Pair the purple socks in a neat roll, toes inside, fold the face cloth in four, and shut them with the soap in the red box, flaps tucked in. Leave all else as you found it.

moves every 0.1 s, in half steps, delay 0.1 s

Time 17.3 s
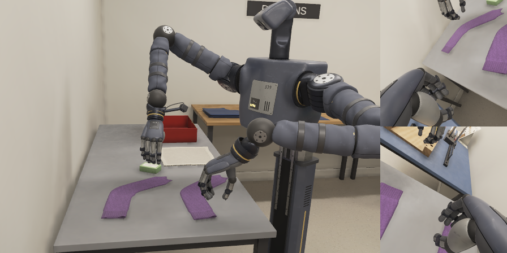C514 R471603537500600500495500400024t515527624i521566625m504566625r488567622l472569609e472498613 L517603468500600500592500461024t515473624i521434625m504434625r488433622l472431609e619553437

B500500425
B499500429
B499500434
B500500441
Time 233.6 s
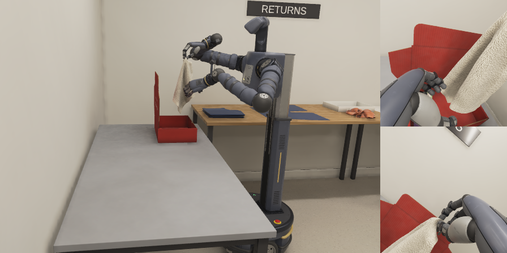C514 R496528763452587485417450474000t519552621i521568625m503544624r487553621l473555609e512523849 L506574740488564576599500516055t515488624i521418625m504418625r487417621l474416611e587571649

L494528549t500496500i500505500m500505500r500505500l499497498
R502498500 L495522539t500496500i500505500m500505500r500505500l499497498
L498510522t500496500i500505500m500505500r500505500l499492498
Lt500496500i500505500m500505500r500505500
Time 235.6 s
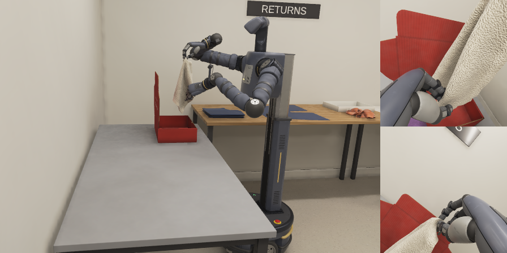C514 R496527763452587485417450474000t519552621i521568625m503544624r487553621l473555609e512523849 L505580750488564576599500516005t515467625i521446626m504448626r488447622l472410609e581579657

Lt500493499i500507498m500505499r500505500
Lt501491497m500503498
Lt502480493i499511496m500505497
Lt503470488i498516493m500508495l500501500
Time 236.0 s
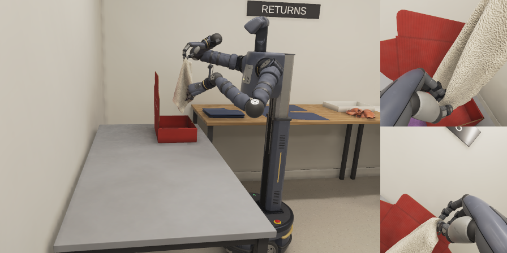C514 R496527763452587485417450474000t519552621i521568625m503544624r487553621l473555609e512523849 L505580750488564576599500516003t515467625i522448626m504450626r488453622l472410609e581579657

Lt504468486i498518492m501509495
Ll500501500
Ll500502501
hold
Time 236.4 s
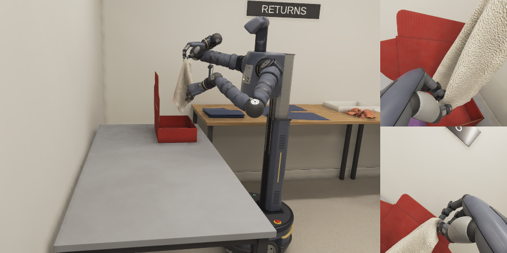C514 R496527763452587485417450474000t519552621i521568625m503544624r487553621l473555609e512523849 L505580750488564576599500516001t514465625i519449626m505450626r488453622l472411609e581579657

hold
Ll500499500
hold
hold
hold
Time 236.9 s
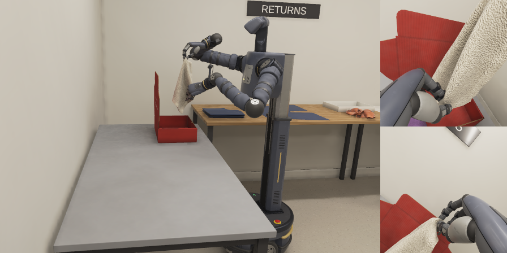C514 R496527763452587485417450474000t519552621i521568625m503544624r487553621l473555609e512523849 L505580750488564576599500516001t514465625i519448626m505450626r488453622l472412610e581579657

hold
hold
hold
hold
R499506516 L507492489490498501500
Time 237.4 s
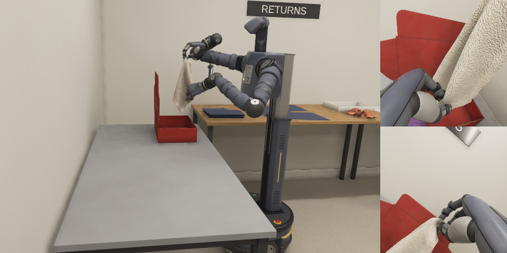C514 R496527763452587485417450474000t519552621i521568625m503544624r487553621l473555609e512523849 L505580750488564576599500516001t514465625i519448626m505450626r488453622l472412610e581579657

R496512530500502498500 L512486477480498502500
R499514538502502496500 L510484473476498502500t504470487
R503516538502502496500 L508482473476498502500
R505520534502500496500 L506480475476498504500
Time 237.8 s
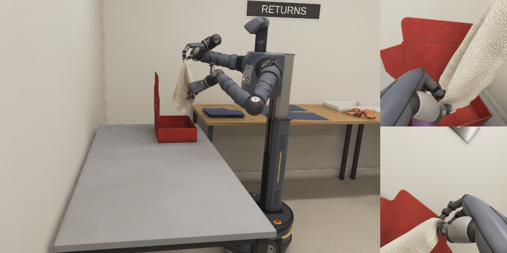C514 R495530769453587486416451475000t519552621i521568625m503544624r487553621l473555609e513525854 L507578746486573567598503517001t514465625i519448626m505450626r488453622l472412610e580575655

R505522532502500496500 L504478474476498502500
R507522532502502496500 L502476476476498502500
R508526529502502496500 L500476480476498502500
R508528527502502496500 L501474484476498502500
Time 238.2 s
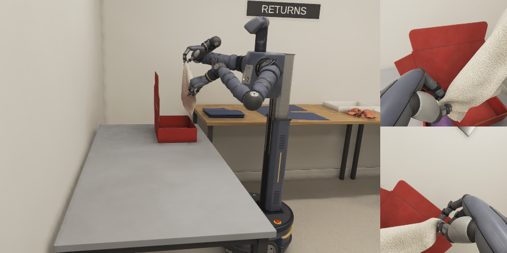C514 R497534776456589487415454475000t519552621i521568625m503544624r487553621l473555609e515529861 L507573739483583553598509518001t514465625i519448626m505450626r488453622l472412610e576569653

R508528525502502496500 L501472484476500502500
R510530523502502496500 L501470486478498502500
R508530519502502496500 L501470488478498504500e471466508
R505532518502500496500 L503468492476498502500e467462509
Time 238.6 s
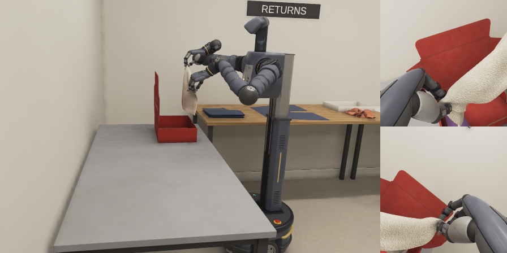C514 R499541782458590489413457476000t519552621i521568625m503544624r487553621l473555609e517533867 L507567735481591537598513517001t514465625i519448626m505450626r488453622l472412610e570563654

R505530516502500496500 L503470494478498502500e467464513
R503518508 L502482498486500501500
R500506502
hold
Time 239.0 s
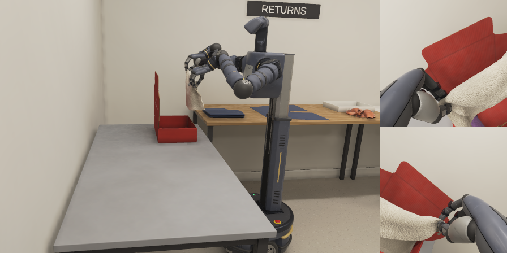C514 R500547785461591490412459476000t519552621i521568625m503544624r487553621l473555609e519536870 L508562733479595523597517515001t514465625i519448626m505450626r488453622l472412610e565556656

hold
hold
L500498502
hold
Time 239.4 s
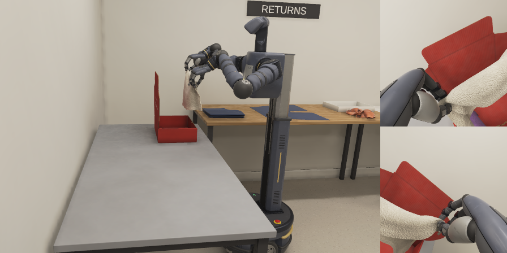C514 R500547785461591490412459476000t519552621i521568625m503544624r487553621l473555609e519536871 L508562733480595523597517515001t514465625i519448626m505450626r488453622l472412610e564556656

R500498500
hold
hold
hold
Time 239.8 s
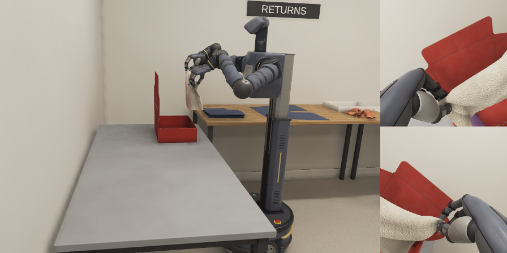C514 R500547785461591490412459476000t519552621i521568625m503544624r487553621l473555609e519536871 L508562733480595523597517515001t514465625i519448626m505450626r488453622l472412610e564556656

hold
hold
hold
hold
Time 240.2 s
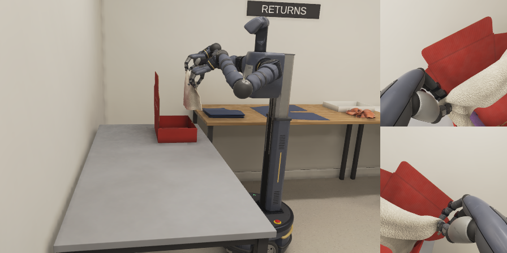C514 R500547785461591490412459476000t519552621i521568625m503544624r487553621l473555609e519536871 L508562733480595523597517515001t514465625i519448626m505450626r488453622l472412610e564556656

hold
hold
hold
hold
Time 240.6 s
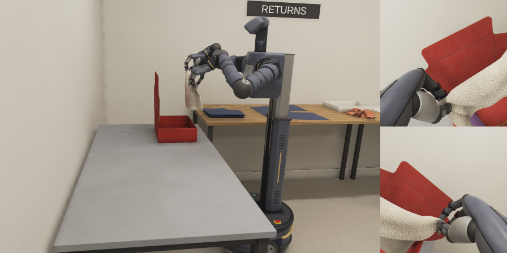C514 R500547785461591490412459476000t519552621i521568625m503544624r487553621l473555609e519536871 L508562733480595523597517515001t514465625i519448626m505450626r488453622l472412610e564556656

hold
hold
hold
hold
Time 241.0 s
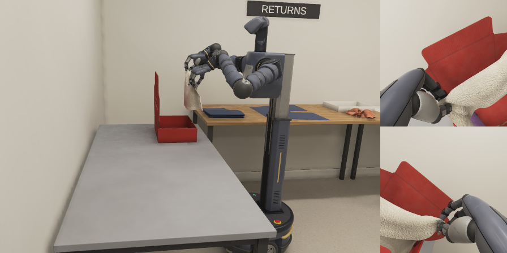C514 R500547785461591490412459476000t519552621i521568625m503544624r487553621l473555609e519536871 L508562733480595523597517515001t514465625i519448626m505450626r488453622l472412610e564556656

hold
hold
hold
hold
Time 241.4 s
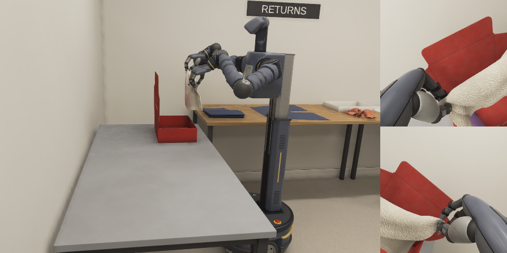C514 R500547785461591490412459476000t519552621i521568625m503544624r487553621l473555609e519536871 L508562733480595523597517515001t514465625i519448626m505450626r488453622l472412610e564556656

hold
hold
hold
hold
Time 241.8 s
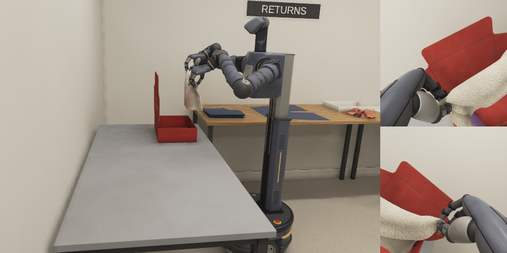C514 R500547785461591490412459476000t519552621i521568625m503544624r487553621l473555609e519536871 L508562733480595523597517515001t514465625i519448626m505450626r488453622l472412610e564556656

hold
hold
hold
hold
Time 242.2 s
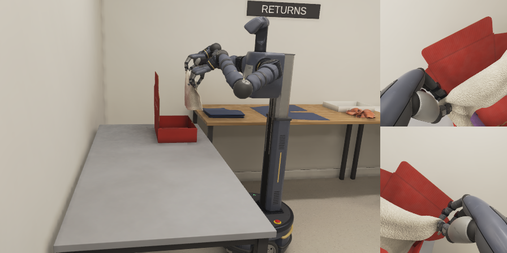C514 R500547785461591490412459476000t519552621i521568625m503544624r487553621l473555609e519536871 L508562733480595523597517515001t514465625i519448626m505450626r488453622l472412610e564556656

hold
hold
B500500501
B504500510
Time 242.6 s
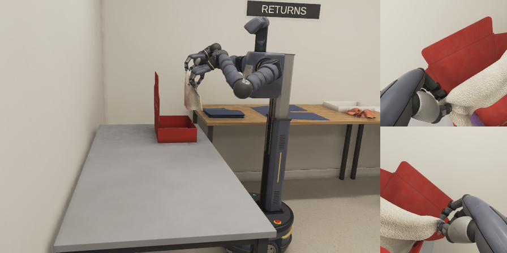C514 R500547785461591490412459476000t519552621i521568625m503544624r487553621l473555609e519536871 L508562733480595523597517515001t514465625i519448626m505450626r488453622l472412610e564556656

B511500526
L498502496500498500500 B519501543
L495504492 B524501556
R495502490 B527502562
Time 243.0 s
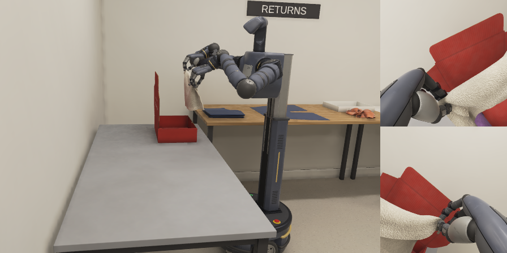C514 R497546779461591487413459471000t519552621i521568625m503544624r487553621l473555609e508536862 L508561728478595522596518520001t514465625i519448626m505450626r488453622l472412610e569556652

L500500496 B527502563
B525501557
B520501545
R502498506 B514501531
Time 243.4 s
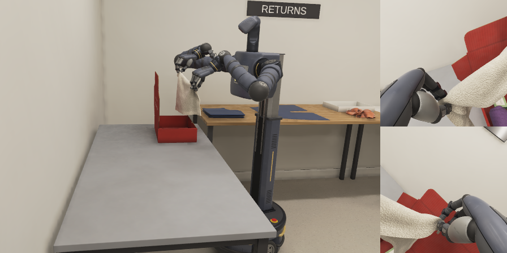C514 R487547748465591480421460454000t520552621i521568625m503543624r487553621l473555609e483536836 L508562700474595517590517540001t514465625i519448626m505450626r488453622l472412610e582556641

R500498506498500500500 B506500514
R501498508 L500498506
hold
hold
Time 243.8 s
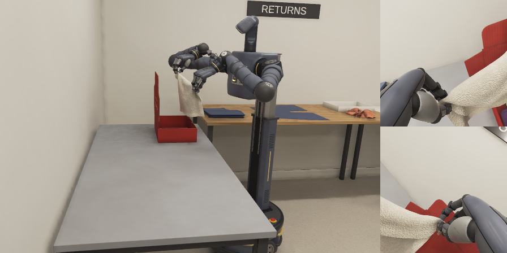C514 R485547740466591478424459450000t520552621i521568625m503543624r487553621l473555609e477536828 L509562693473595515587517546001t514465625i519448626m505450626r488453622l472412610e587556638

hold
hold
hold
hold
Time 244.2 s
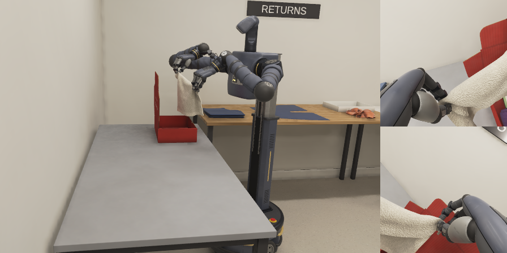C514 R485547741466591477424459450000t520552621i521568625m503543624r487553621l473555609e477537829 L509562694473595515587517545001t514465625i519448626m505450626r488453622l472412610e586556639

hold
R502500500
R500500498
hold
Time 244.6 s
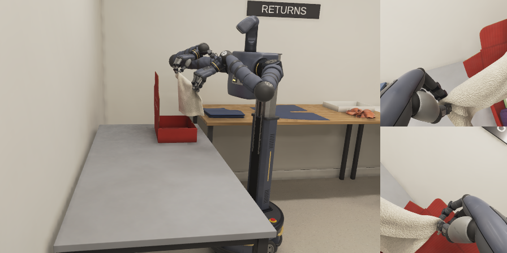C514 R485547741466591477424459450000t520552621i521568625m503543624r487553621l473555609e477537829 L509562694473595515587517545001t514465625i519448626m505450626r488453622l472412610e586556639

hold
hold
hold
R506502496 L503502494
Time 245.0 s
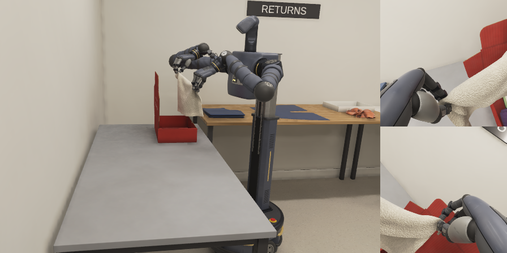C514 R485547741466591477424459450000t520552621i521568625m503543624r487553621l473555609e477537829 L509562694473595515587517545001t514465625i519448626m505450626r488453622l472412610e586556639

R530508469500502500500e494482446 L515510465500506500500
R559516439500504500500e492450400 L531516433500512500500
R574520422500506500500e502426379 L541520412500514500500
R576520420502506500500e516418378 L543522410502514502500
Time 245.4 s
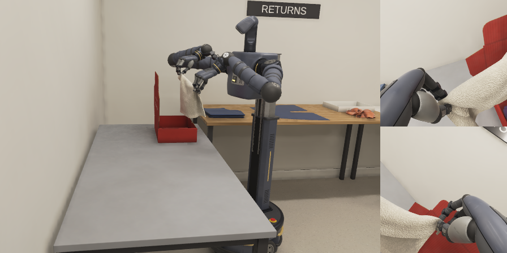C514 R491549735466591478423459451000t520552621i521568625m503543624r487553621l473555609e476532817 L512564687474595516589517541001t514465625i519448626m505450626r488453622l472412610e598556636

R572522426502506500500e530420379 L539522417502514500500
R567524432500506500500e545424384 L536522423500514500500
R563532435500504498500e554432395 L532530425500512500500
R559542433502504496500e560442405 L530542425500508500500
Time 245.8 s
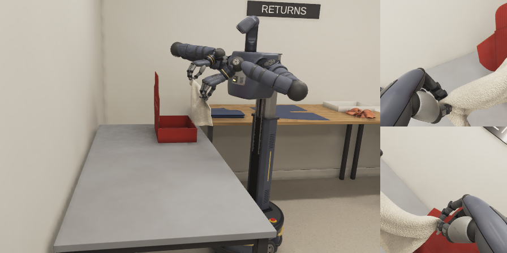C514 R507554718464591480421459455000t520552621i521568625m503543624r487553621l473555609e482514790 L521569668476595520593517531001t514465625i519448626m505450626r488453622l472412610e626552634

R555550431502502496500e565456410 L528552425500506498500
R551558432502502496500e549508412 L524560428500508498500
R549560434502502494500e533562413 L522562430500508498500
R547562438502502494500e526590422 L523562432500506496500
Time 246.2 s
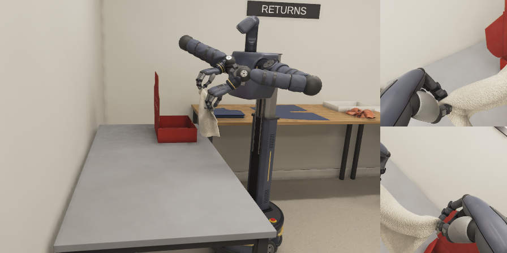C514 R520565703466592482419462456000t520552621i521568625m503543624r487553621l473555609e495507769 L527580652478595521595516525001t514465625i519448626m505450626r488453622l472412610e640546637

R543564442502502494500e527596434 L519564438500506496500
R538566447502504494500e530590445 L516568445502506496500
R519566460502506494500e519590466 L507568457502504494500
R496566474503506494500e503590488 L492568475500504494500
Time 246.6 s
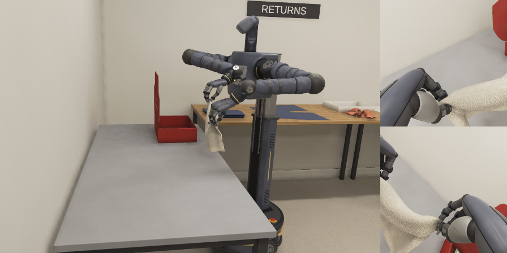C514 R528578691470594484416466457000t520552621i521568625m503543624r487553621l473555609e501527754 L531593639482596522597514521001t514465625i519448626m505450626r488453622l472412610e643545638

R464560483503506494500e485582513 L473558488496504494500
R441550487502504494500e474578530 L461548493494504495500
R429544490501504492500e473574538 L457540495492504497500
R427544490502504494500e475556538 L457536495494504497500
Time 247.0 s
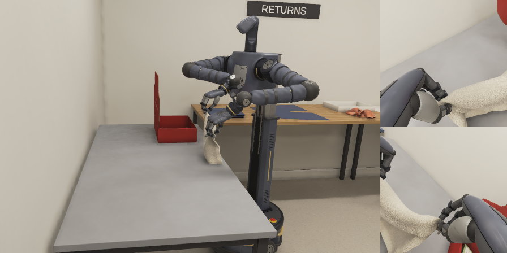C514 R523593684474596489413472461000t519552621i521568625m503543624r487553621l473555609e500546755 L527608633487597522598509518001t514465625i519448626m505450626r488453622l472412610e636554637

R429544488502504494500e483554536 L461528493494502497500
R431548488502502494500 L463526495494500498500
R429550490502502496500 L463524495494498498500
R429548490502502496500 L464524497496498498500
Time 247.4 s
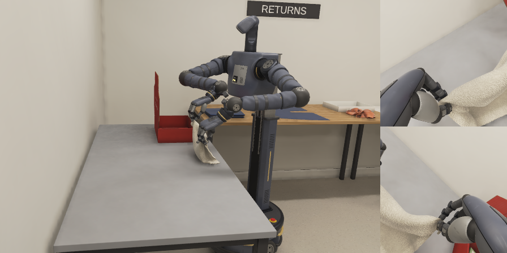C514 R508603682479597491410477462000t519552621i521568625m503543624r487553621l473555609e495558763 L518615632489598517598508515001t514465625i519448626m505450626r488453622l472412610e626561637

R431548490502502494500e494528521 L464524497496500498500
R433548489502502494500e497526516 L463526495494500498500
R437550489502502494500e501518510 L463530495494500498500
R441552491502504496500e503514508 L463534495496500498500
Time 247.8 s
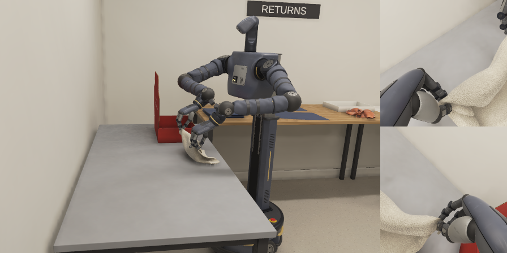C514 R494613680482598493409481463000t519552621i521568625m503543624r487553621l473555609e494563767 L511620631491598514599507516001t514465625i519448626m505450626r488453622l472412610e617567638

R447554492502504496500 L463536495496498496500
R451552492502502494500 L463540495494498497500
R451552492500502494500 L463542495494500497500
R451554492500502494500 L463542495496500496500
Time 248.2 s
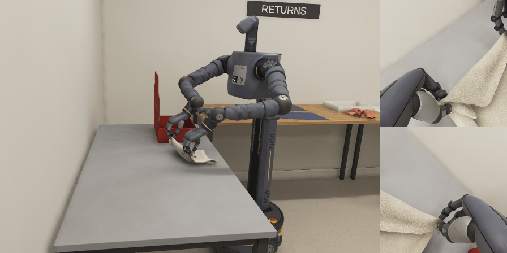C514 R480626678487599496407487465000t519552621i521568625m503543624r487553621l473555609e496567767 L502629629493599510599505516001t514465625i519448626m505450626r488453622l472412610e607572640

R453554492502502494500 L461540495496500498500
R457550493502502496500 L465538495494500498500
R474530496 L480524498
R492508499
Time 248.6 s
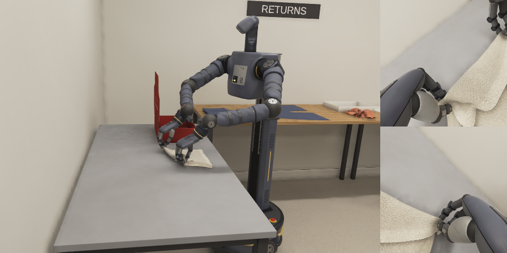C514 R470638676492600497406491467000t519552621i521568625m503543624r487553621l473555609e500571764 L494638628495600507599504516001t514465625i519448626m505450626r488453622l472412610e597576644

hold
hold
hold
hold
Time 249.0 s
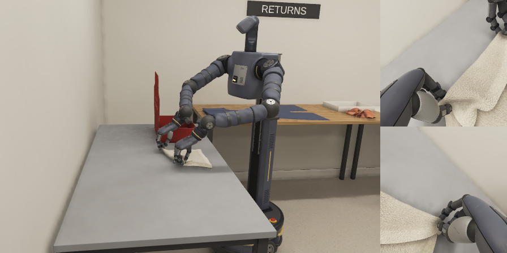C514 R469639676492600497406491467000t519552621i521568625m503543624r487553621l473555609e501571764 L493639628495600506599504516001t514465625i519448626m505450626r488453622l472412610e596577644

Rt499512494i499491498m501500499r500503501l499503500 Lt504474489i501514494m499505496r499497501
R500498500t497492501i499500500m500514502r500514502l499510501 L500498500t502493497i502496500m498490500r498487502l501501500
R500494500t496468504i500511501m500532503r500525501l498522501 L500496500t501515500i502479501m499475501r499470501l501506501
R502488500t496461504i500513500m499539503r501520500l501523500 L500490500t501524500i501472500m500472501r498469501l501507500
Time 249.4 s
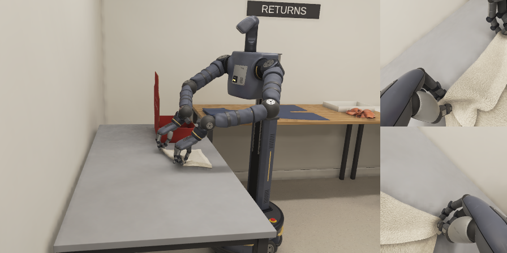C514 R468639676491600497406491467000t520552620i521569625m504545623r487557622l472558610e501571764 L493639628495600506599504516002t514464624i520447626m504447625r487450622l472412610e596577644

R504466502t495458502i500513500m501532500l501518499e484480503 L504468500t500526500i501475498m500480499r499477499l500499499
R510446501500502498500t498481500i500506500m501513499r500509499l501510498e478470506 L510448501t500514500i500487499m500489499r501491498l500497498
R536448503502504498500t499494499m501502499 L528448498498500498500m500496499r502496498
R564464503502508496500t500502500m500498500 L548462496496500496500i500499500
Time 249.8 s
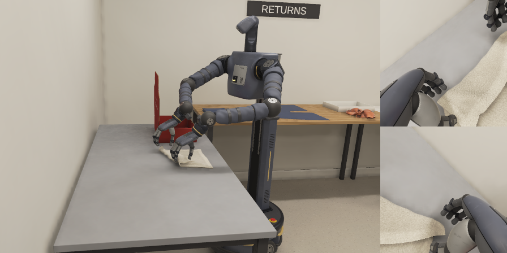C514 R469632676492600497406491467059t515509624i521582625m504584625r488578622l472583610e498567765 L494633628495600506599504516054t515488624i521419625m504419625r486419622l472416610e598574642

R584484499502512494500 L569484490494500495500t500499500e563472481
R598500498503514494500 L583504487494500495500
R602508498503514494500 L590516493496498496500
R600510500501514492500e534516473 L582518499498500496500
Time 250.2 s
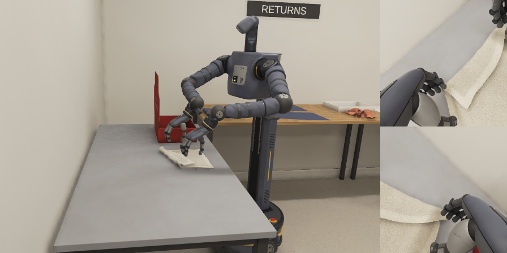C514 R487628676495600499403495475056t515511624i521583625m504583625r487583622l472584609e500568762 L508629626498600501599501516056t515489624i521418625m504418625r487417621l472416609e611569638

R601512506502510494500e532516477 L550510502
R593516508502506496500e533518481
R555510506
hold
